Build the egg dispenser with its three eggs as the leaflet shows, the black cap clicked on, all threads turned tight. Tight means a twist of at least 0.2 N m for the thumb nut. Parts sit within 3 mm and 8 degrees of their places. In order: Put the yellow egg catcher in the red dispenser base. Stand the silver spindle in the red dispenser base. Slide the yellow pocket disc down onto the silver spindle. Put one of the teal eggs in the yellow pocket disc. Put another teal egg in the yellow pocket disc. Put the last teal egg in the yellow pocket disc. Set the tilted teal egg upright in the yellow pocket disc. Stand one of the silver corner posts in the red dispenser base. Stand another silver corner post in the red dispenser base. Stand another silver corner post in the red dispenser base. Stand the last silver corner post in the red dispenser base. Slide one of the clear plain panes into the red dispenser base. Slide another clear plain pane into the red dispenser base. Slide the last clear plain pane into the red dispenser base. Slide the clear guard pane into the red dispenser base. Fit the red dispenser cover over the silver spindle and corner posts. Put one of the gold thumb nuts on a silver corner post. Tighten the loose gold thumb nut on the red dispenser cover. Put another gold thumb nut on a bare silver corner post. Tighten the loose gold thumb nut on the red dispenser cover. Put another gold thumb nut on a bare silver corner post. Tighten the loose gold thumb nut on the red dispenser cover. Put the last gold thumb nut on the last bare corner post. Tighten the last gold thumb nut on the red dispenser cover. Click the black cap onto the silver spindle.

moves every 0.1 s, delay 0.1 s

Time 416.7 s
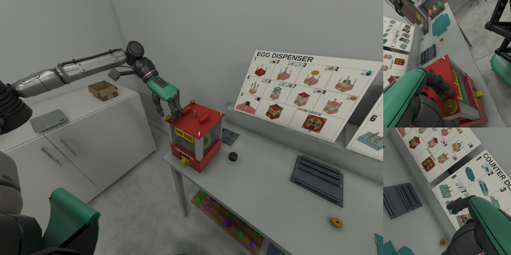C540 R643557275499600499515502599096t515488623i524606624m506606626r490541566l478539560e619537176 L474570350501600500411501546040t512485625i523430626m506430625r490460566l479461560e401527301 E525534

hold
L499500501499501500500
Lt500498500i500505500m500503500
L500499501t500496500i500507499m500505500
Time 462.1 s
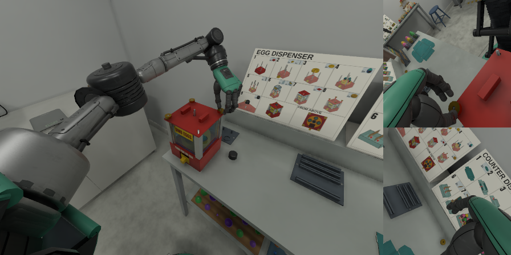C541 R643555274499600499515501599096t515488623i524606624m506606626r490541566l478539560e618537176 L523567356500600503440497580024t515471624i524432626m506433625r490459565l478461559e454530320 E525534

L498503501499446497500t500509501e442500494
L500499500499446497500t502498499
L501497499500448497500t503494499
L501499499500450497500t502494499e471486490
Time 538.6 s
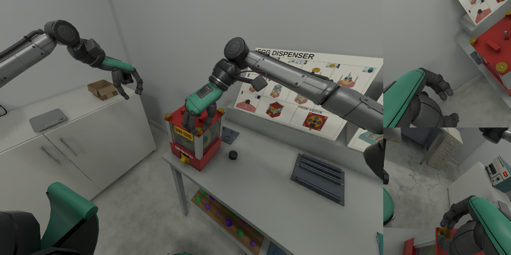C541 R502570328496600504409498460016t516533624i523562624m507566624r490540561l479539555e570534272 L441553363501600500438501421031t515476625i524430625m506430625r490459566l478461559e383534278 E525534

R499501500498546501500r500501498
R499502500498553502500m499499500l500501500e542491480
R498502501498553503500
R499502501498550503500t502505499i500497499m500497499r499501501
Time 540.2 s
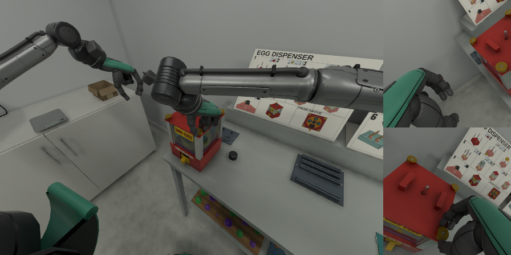C540 R501571330495600505568500574022t512527624i525563625m506565625r490542558l478541553e564518272 L441554363501600500438501421031t515476625i524430625m506430625r490459566l478461559e383534278 E525534

Rm500501500
Rt503502499m500499500
R500496500t503503499 L504500498500502500500t500502500i500498500m500498500
R499487501t503504500 L510501494500506500500
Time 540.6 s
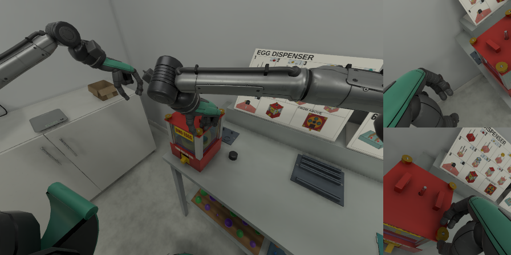C541 R501571330496600504572500569026t514526624i525566625m506568625r490543559l478541553e561518272 L441554363501600500438501421031t515476625i524430625m506430625r490459566l478461559e383534278 E525534

R507481498500499500500t502504500 L520503488500510500500
R522481491500497500500t500500501i500502500r500499502l500500501 L530504482500515500500
R538486484499495500500t499498500i499501500r500498504l501498503 L539504477500519500500
R548492480499494500500t499497500i499501500r500499504l500499503 L544504474500521500500
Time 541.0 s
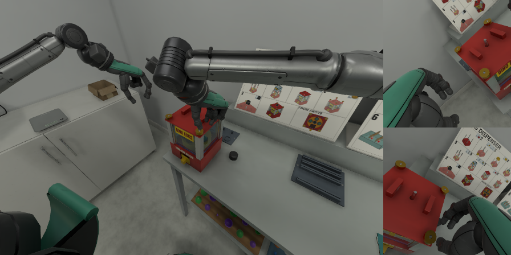C541 R507564328496600504570500571023t516529624i525567625m506567625r490542560l478541554e567515271 L451555357501600500425501434035t515478625i524428625m506428625r490459566l478461559e384534279 E525534

R551495479499493500500r500499505 L545506473500522500500
R551497479499493500500m501501500r500499503l500500502 L545506473500523500500
R551497479499493499500r500500502e550500466 L544506473500523500500
R551497479499493499500r500500501l500500502 L544506473500523500500
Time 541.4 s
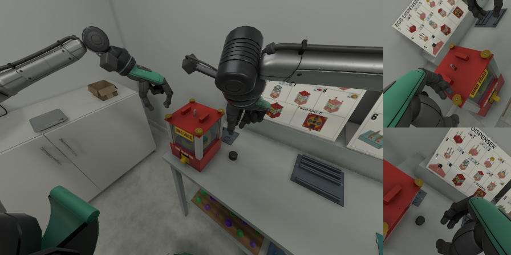C541 R528562319496600504563500578026t515526624i524568625m506568625r490540565l478540557e589516261 L470558346500600500408500461035t515478625i524428625m506428625r490459566l478461559e386532284 E525534

R551497479499493499500 L545506473500522499500
R551496479499493499500l500500501 L546505473499522499500
R551496479499494499500l501499501e536507451 L543505474499522500500e522491525
R551497479499494500500e531508447 L539505477500520500500e522490523
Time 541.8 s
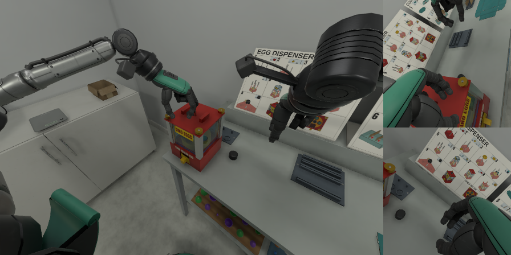C541 R550560311497600503555499584026t515526624i524568625m507568625r490540566l478540559e608518244 L489560335500600500400500494035t515478625i524428625m506428625r490459566l478461559e393529293 E525534

R551497479499493500500e527510444 L530506482500515499500
R551496479499493499500e521511444 L517509489500509499500
R550496479499493499500 L507509495500504500500
R550495479499493500500
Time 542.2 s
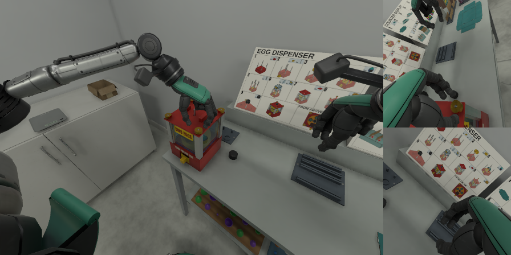C541 R572558302497600501546500589026t515526624i524568625m507568625r490540566l479539559e620521220 L500563329500600500401500513035t515478625i524428625m506428625r490459566l478461559e401526301 E525534

R550496479499493500500
R551496479500493499500
R551497480500493499500
R551496480500494499500
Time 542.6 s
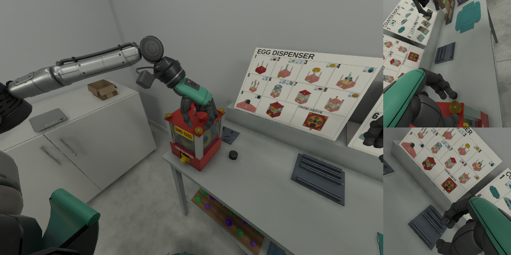C541 R594557293498600501537500593026t515526624i524568625m507568625r490540566l479539559e623527197 L500564328500600500401500513035t515478625i524428625m506428625r490459566l478461559e401527301 E525534

R550497479499494500500
R551496479499493500500
R551496480500493499500 L500500500
R551496480500493499500
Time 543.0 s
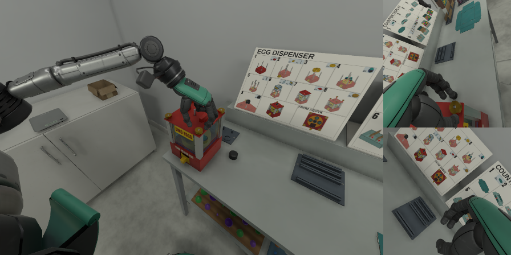C541 R616555285498600499527501596026t515526624i524568625m507568625r490540566l479539559e621531182 L500564328500600500401500513035t515478625i524428625m506428625r490459566l478461559e401527301 E525534

R549496480500493499500
R545497482500494499500
R537498485499495499500
R527498489499496499500
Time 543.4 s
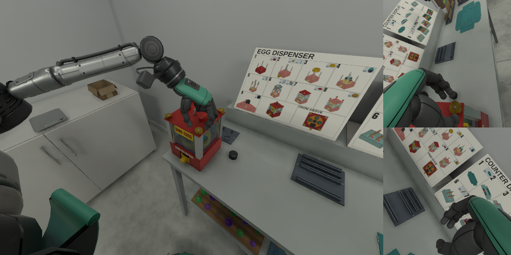C541 R636554277499600499518501598026t515526624i524568625m507568625r490540566l479539559e619532175 L500564328500600500401500513035t515478625i524428625m506428625r490459566l478461559e401527301 E525534

R517498493
hold
R501499499500500500500
hold
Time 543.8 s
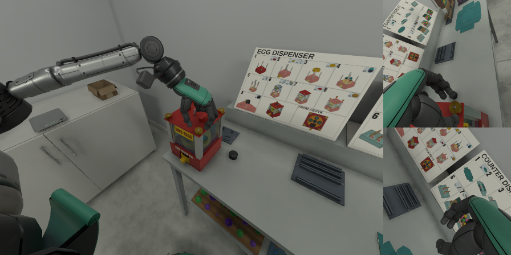C541 R643554275500600499516502599026t515526624i524568625m507568625r490540566l479539559e619532175 L500564328500600500401500513035t515478625i524428625m506428625r490459566l478461559e401527301 E525534

hold
L500505501
R500500500 L500510501499500499500
L500512501
L500510500
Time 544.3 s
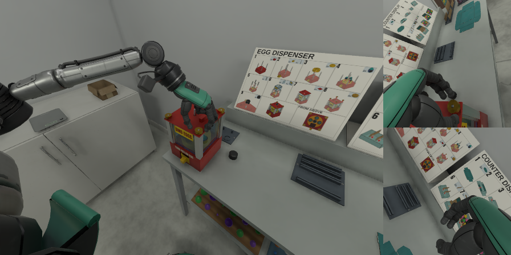C541 R643554275500600499516501599026t515526624i524568625m507568625r490540566l479539559e619532175 L500567329501600499401501513035t515478625i524428625m506428625r490459566l478461559e401527301 E525534

L500506500
hold
hold
Lt500496500i500502500m500503500
Lt500494500i500504500m500505500
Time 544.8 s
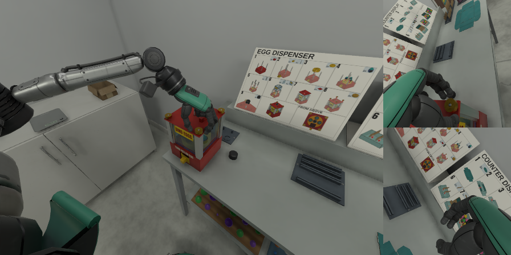C541 R643554275500600499516501599026t515526624i524568625m507568625r490540566l479539559e619532175 L500569329501600499401501513035t515478625i524428625m506428625r490459566l478461559e401528301 E525534

Li500504500m500505500
Lt500495500i500504500m500505500
Lt500495500i500504500m500505500
Li500504500m500505500
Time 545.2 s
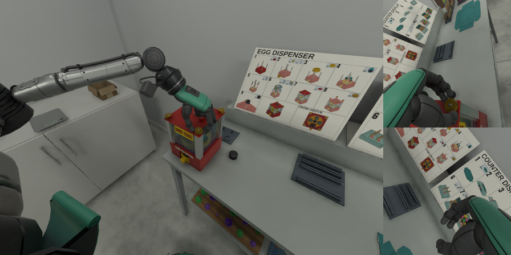C541 R643554275500600499516502599026t515526624i524568625m507568625r490540566l479539559e619532175 L500569329501600499401501513024t515472625i524432625m506434625r490459566l478461559e401528301 E525534

Lt500501500i500505500m500501500
Li500505500m500500499
Lt500497499i499500500m500503499
Lt501484496i499505498m500509497r500500499l501500499
Lt502474491i498510496m499513495r500500497l501500497
Lt502474491i499512496m499513495
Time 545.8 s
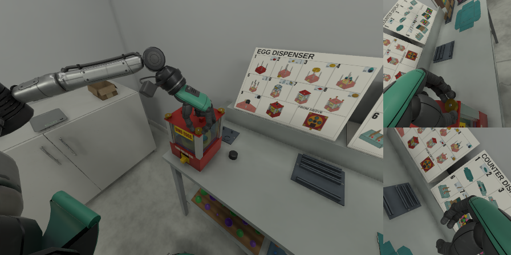C541 R643554275500600499516501599026t515526624i524568625m507568625r490540566l479539559e619532175 L500569329501600499401501513020t515471625i523436625m507436626r490459566l479461559e401528301 E525534

Lr500500497l501500497
Lr500500497l501500498
Lm500513494l500500498
Lr500500497l500500498
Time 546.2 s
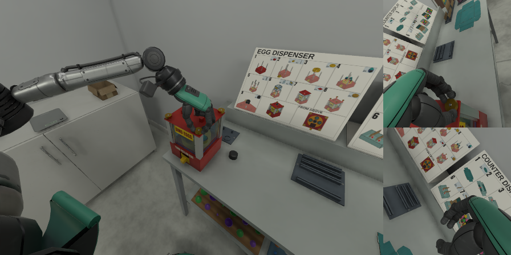C541 R643554275500600499516501599026t515526624i524568625m507568625r490540566l479539559e619532175 L500569329501600499401501513017t515469624i524437625m506437626r490460562l479461556e401528301 E525534

hold
L500500499500502500500t502471488i497513495m499515493r500499497l500499498
L500500499500511500500t503468486i497515494m499516492l500499498
L500500499500520500500r500499498
L500501499500524500500t502468486r500499498l500499499e513497510
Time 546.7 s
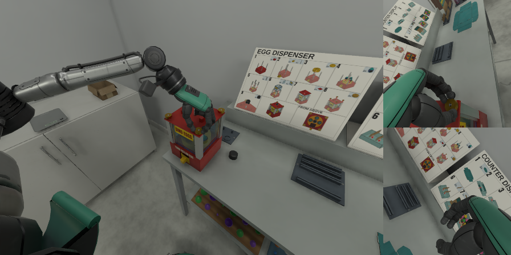C541 R643554275500600499516501599026t515526624i524568625m507568625r490540566l479539559e619532175 L500568329501600500402501519016t516468624i524437625m506437625r490459558l479460553e402528302 E525534

L500504499500525500500t502474488i498510496m500515493l500499499
L499504498500526500500
L499504498500526500500r499499499l500499499
L499504498499526500500
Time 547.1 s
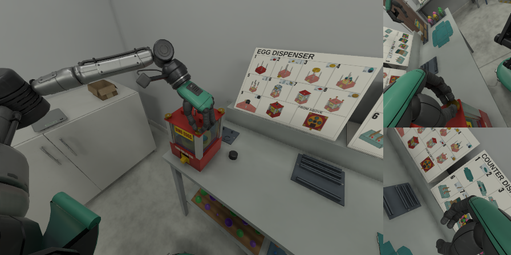C541 R643554275500600499516502599026t515526624i524568625m507568625r490540566l479539559e619532175 L501568329501600500415501552008t519463623i523441624m506439625r490458556l478459551e408527307 E525534

L499504498499524500500
L498504497499516501500
L498504497
hold
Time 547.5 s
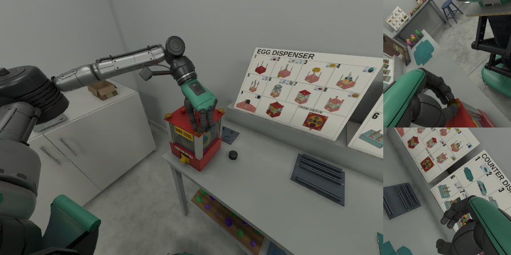C541 R643554275500600498516502599026t515526624i524568625m507568625r490540566l479539559e618532175 L501568329501600500434501575008t522463623i522440624m506439625r490457556l478458551e415528311 E525534

hold
L497504497500512500500
L497504497500521500500e515499507
L497504497499516500500e511499505
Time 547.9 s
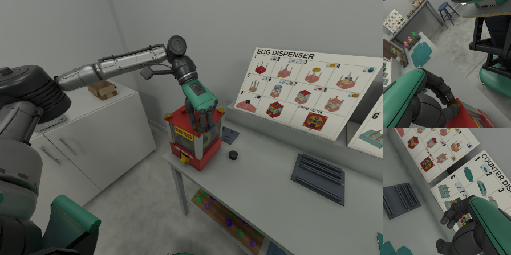C541 R643554275500600498516502599026t515526624i524568625m507568625r490540566l479539559e618532175 L501568329501600500436500577008t522463623i522440624m506439625r490457556l478458551e416528311 E525534

hold
hold
Lt498474488i499511496
Lt496483493i500506498m500507496r500501502l500501501
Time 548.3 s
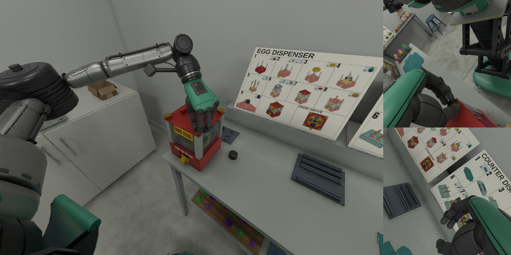C541 R643554275500600498516502599026t515526624i524568625m507568625r490540566l479539559e618532175 L501567329502600500450500587008t524463623i522440624m506440625r490457556l478458551e419527313 E525534

Lt493499499i501497500m500498499r500502506l501502505
Lt492511501i501491501m500491500l501501506
Lt491514501i501489502m501490501l501502507
L500504499500501500500t493515502r500500502
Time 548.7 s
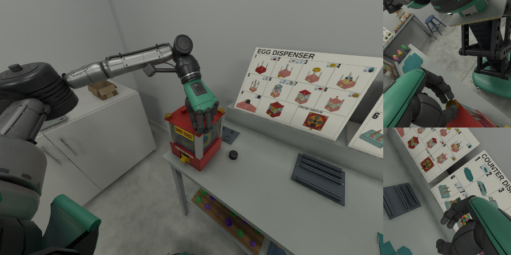C541 R643554275500600499516501599026t515526624i524568625m507568625r490540566l479539559e619532175 L500567328501600500451501587015t519466622i523435624m506435624r490459561l478460556e419527313 E525534

Lt494515502m500497501r500500502
Lt496510501
Lt501500500r500500502
Lt502496500r500500502
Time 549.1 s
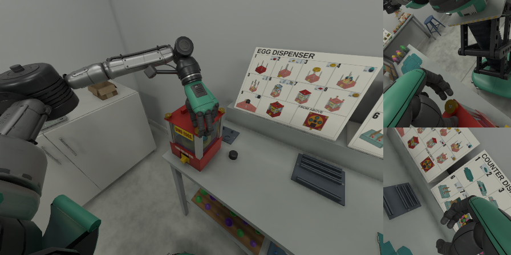C541 R643554275500600498516502599026t515526624i524568625m507568625r490540566l479539559e618532175 L500569328501600500451501587036t513481624i524430625m506430625r490460563l479461559e419527313 E525534

Lr500500502
L499500500t501497500
hold
hold
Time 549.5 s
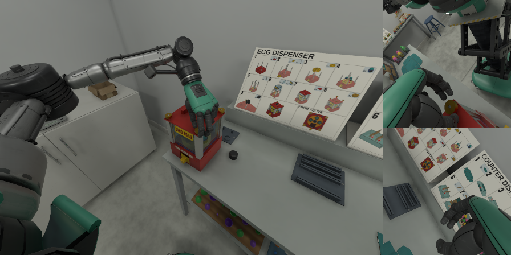C541 R643554275500600499516501599026t515526624i524568625m507568625r490540566l479539559e619532175 L500569328501600500451501587032t514477624i524430625m506430625r490460566l479461559e419528313 E525534

hold
L500499501
L500499502500499501500t500497500i500503500m500503500
L500499502t500495500i500505500m500505500
L500500501i500505500m500505500
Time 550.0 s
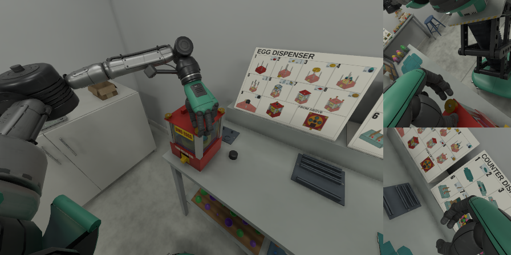C541 R643554275500600499516501599026t515526624i524568625m507568625r490540566l479539559e619532175 L500568329501600500451500587030t515476624i524430625m506430626r490460566l479461559e420528313 E525534

Lt500495500i500505500m500505500
Lt500496500i500505500m500501500
Lt501500500i500501500m500501500
Lt501488496i499506498m500507497r500500499l500500499
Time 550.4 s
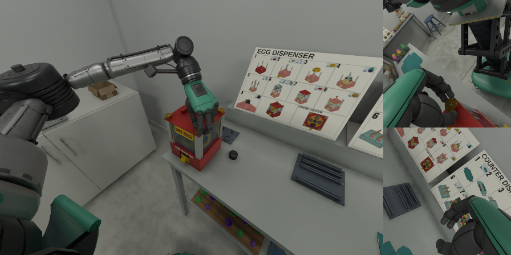C541 R643554275500600499516501599026t515526624i524568625m507568625r490540566l479539559e619532175 L500568329500600500451500587021t515471625i524436626m506434626r490460566l479461559e420527313 E525534

Lt503476492i498511496m500513495r500500497l501500497
Lt502477492i498512496
Lt502477492i498512496m499512495r500500497l501499497
Lt502476491i498513496m499513495r500500497l501499497
Lt502474490i498514495m499514494
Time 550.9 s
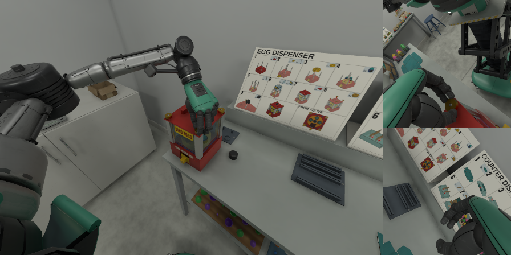C541 R643554275500600499516501599026t515526624i524568625m507568625r490540566l479539559e619532175 L500568329500600500451500587017t515469624i524437625m506436625r490460562l479461556e420527313 E525534

Lt502473488i498516494m500515493r500499497l500500498
L499503501500502500500t503478490i498510496m500513494r500499497l500500498
L499503501500511500500t503476489i498510496
L499503500500520500500i498511496m499514493r500499498l500499498
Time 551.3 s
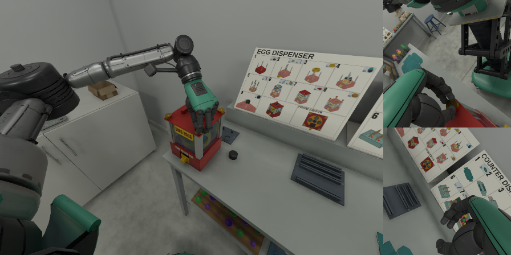C541 R643554275500600499516501599026t515526624i524568625m507568625r490540566l479539559e619532175 L500568329500600500451500587009t516464623i523442624m506438625r490459559l479460554e420527313 E525534

L499503500500524500500t502475488
L498503500500525500500e519498506
L498503500500526500500r500499499l500499499
L497504500500526501500
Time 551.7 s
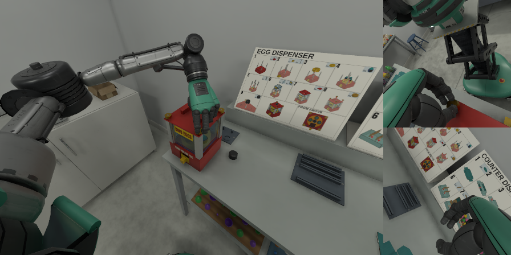C541 R643554275500600499516501599026t515526624i524568625m507568625r490540566l479539559e618532175 L500568329501600500476500597008t520464623i523441624m505440625r490458557l478459552e427527316 E525534

L497504500500526501500
L497504501500525500500
L496504501500516500500
hold
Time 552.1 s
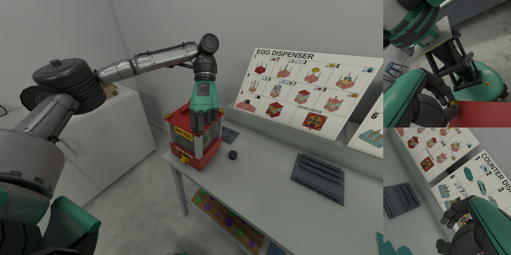C541 R643554275500600499516501599026t515526624i524568625m507568625r490540566l479539559e618532175 L500568329501600500512500599007t524464623i523442624m504442624r490458556l478458551e435527318 E525534

hold
Lt495475489
Lt494483494i499506498m501505497r500500502l500501501
Lt493500500i500496501m501496500r500501504l501502506
Lt491511502i501489502m501489502r500501506l501502505
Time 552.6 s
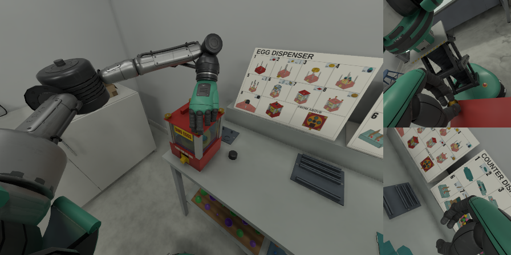C541 R643554275499600499516501599026t515526624i524568625m507568625r490540566l479539559e618532175 L500568329501600499520500598007t526464623i523442624m504442624r490458557l478459551e435527318 E525534

Lt490513502i502488502m502488502r500501504
Lt490515501i502489501l500500502
L501503500500501500500t491516501i500497500m501497500r500500502l500500502
Lt493513501
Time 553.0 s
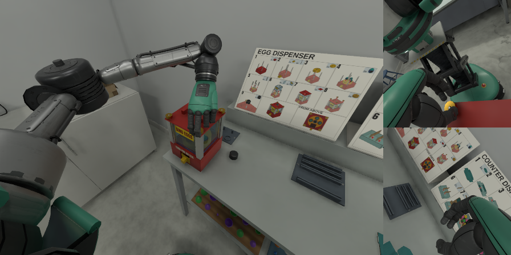C541 R643554275500600499516501599026t515526624i524568625m507568625r490540566l479539559e619532175 L500568329500600500521500598026t517471624i524430625m506430626r490459562l479461556e436527318 E525534

L501500500t500501501r500500502l500500502
Lt503496500r500500502
hold
Lt502497500r500501501l501500501
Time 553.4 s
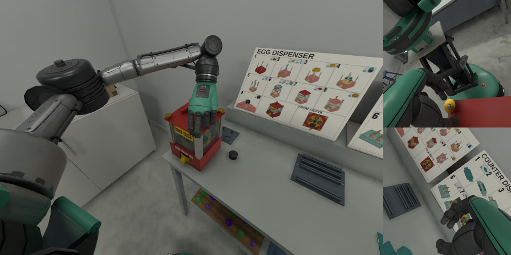C541 R643554275500600499516502599026t515526624i524568625m507568625r490540566l479539559e618532175 L500569329500600500521500598036t512481625i523430625m506430625r490459564l478461558e435528318 E525534

Lr500501501
L501498500
L500490500e500493499
L500481500t500503500i500497500m500497500e502488499
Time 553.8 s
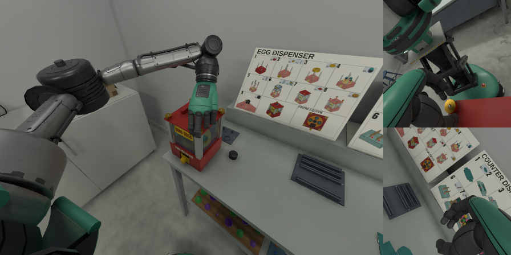C541 R643554275500600499516502599026t515526624i524568625m507568625r490540566l479539559e619532175 L500568329500600500522500598031t515476625i523430625m506430625r490460566l479461560e436528318 E525534

L501477500500495500500t500508500i500492500m500492500
L504478501500489500500t500509500i500491500m500491500
L507486503500480500500m500493500
L510495504500472500500
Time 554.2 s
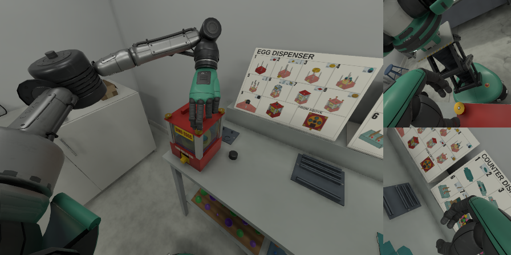C541 R643554275500600499516501599026t515526624i524568625m507568625r490540566l479539559e619532175 L501559330500600500511500599047t514484625i523422625m506422625r490460566l479461560e436523318 E525534

L511501504500467500500
L511503504500466500500e483499496
L511504504500466499500e480500495
L511503504500466499500e479500494
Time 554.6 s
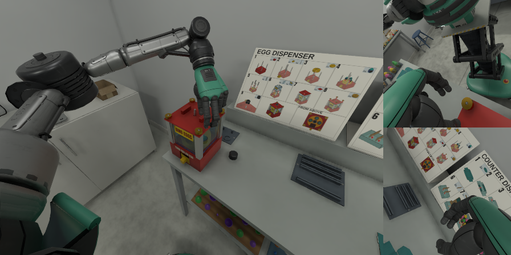C541 R643554275500600499516502599026t515526624i524568625m507568625r490540566l479539559e619532175 L505559331500600500470500595050t514486625i523421625m506420625r490460566l479461560e431524316 E525534

L511504504500466499500e480500494
L512503504500466499500
L511505504500466500500
L511504504500466500500
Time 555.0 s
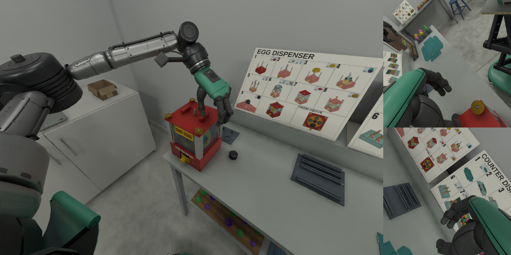C541 R643554275500600499516502599026t515526624i524568625m507568625r490540566l479539559e619532175 L511561333500600499424501565050t514486625i523421625m506420625r490460566l479461560e423523314 E525534

L512504504500465499500
L512504504501465499500e484494492
L512504503501466499500e489491494
L512503503500466500500e492490494
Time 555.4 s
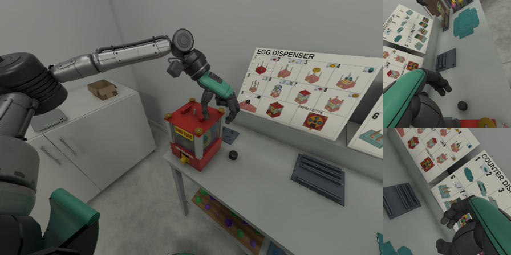C541 R643554275500600499516502599026t515526624i524568625m507568625r490540566l479539559e619532175 L516563335501600499402501519050t514486625i523421625m506420625r490460566l479461560e417523311 E525534

L512504504500466500500e496490496
L512504504501466500500e500487497
L512504504501466500500e506485499
L512504504501466500500e513483501
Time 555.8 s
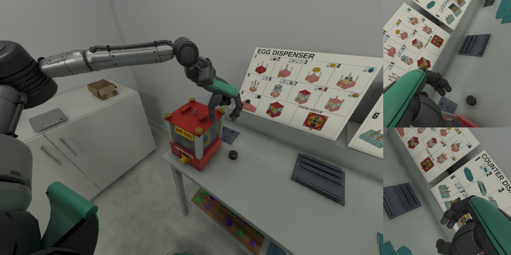C541 R643554275500600498516502599026t515526624i524568625m507568625r490540566l479539559e619532175 L521564337501600499405500470050t514486625i523421625m506420625r490460566l479461560e416518309 E525534

L513503504501466500500
L513503504500466500500
L512504504500466500500
L512504505501466500500
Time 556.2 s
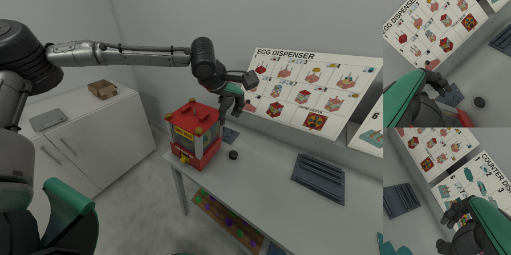C541 R643554275500600499516501599026t515526624i524568625m507568625r490540566l479539559e619532175 L526566338501600499426500432050t514486625i523421625m506420625r490460566l479461560e423511311 E525534

L513504505501466500500e538485504
L513505505500465500500
L513508505500465501500
L513511504500466501500
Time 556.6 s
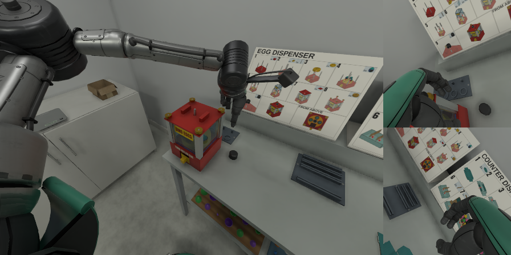C541 R643554275500600498516502599026t515526624i524568625m507568625r490540566l479539559e619532175 L532568341502600500474500403050t514486625i523421625m506420625r490460566l479461560e437506313 E525534

L513516504500466501500e549500500
L512521504500467500500
L510528503501472500500
L508533503500479500500
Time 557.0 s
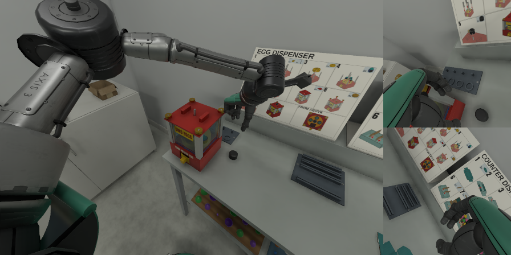C541 R643554275500600499516501599026t515526624i524568625m507568625r490540566l479539559e619532175 L537576343502600500523500403050t514486625i523421625m506420625r490460566l479461560e457506314 E525534

L505535502500488500500
L501536501500495500500e515515501
L500536500
L500535499
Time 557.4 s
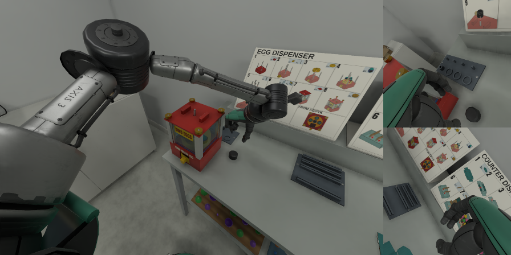C541 R643554275500600499516501599026t515526624i524568625m507568625r490540566l479539559e619533175 L539591344501600500538500407050t514486625i523421625m506420625r490460566l479461560e467514314 E525534

L500536499
L500534500e505526504
L500529500e501526504
L499521500e502517502
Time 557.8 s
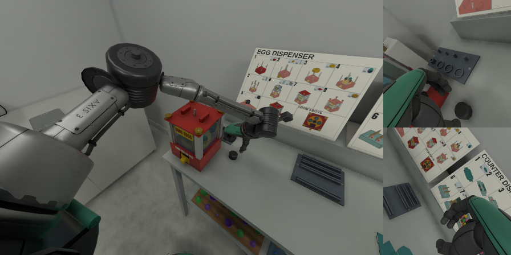C541 R643554275500600499516501599026t515526624i524568625m507568625r490540566l479539559e619532175 L539604344501600500538500407050t514486625i523421625m506420625r490460566l479461560e470523316 E525534

L500510500
hold
hold
hold
